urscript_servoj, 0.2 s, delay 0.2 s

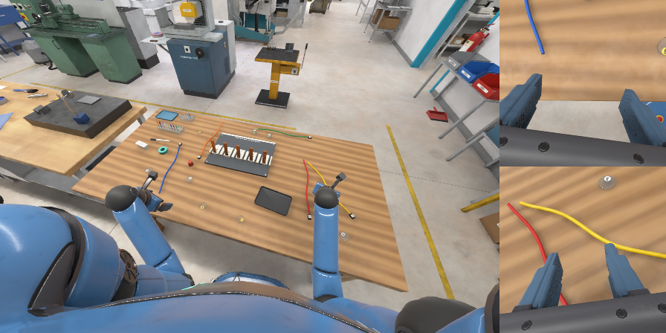R joints -1 -2 118 -20 -74 -154, 548 -284 98, 65 -32 -69, -45 -89 0, 52. L joints 43 -3 136 12 -109 121, 374 429 135, 42 12 -90, -32 -91 -27, 94. Torso joints 707. Base. Head 8 52. Camera 105 10 766, 62 8 -78, 14 -99 0
servoj([-0.0106, -0.0418, 2.0657, -0.3510, -1.2919, -2.6942]) # right
rq_move(113) # right
servoj([0.7548, -0.0575, 2.3776, 0.2177, -1.9053, 2.1077]) # left
rq_move(0) # left
set_torso([0.707])
set_base([0.000, 0.000, 0.0000])
set_head([0.1358, 0.9001])

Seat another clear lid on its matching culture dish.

servoj([0.1319, 0.1643, 1.8059, -0.3282, -1.2392, -2.7135]) # right
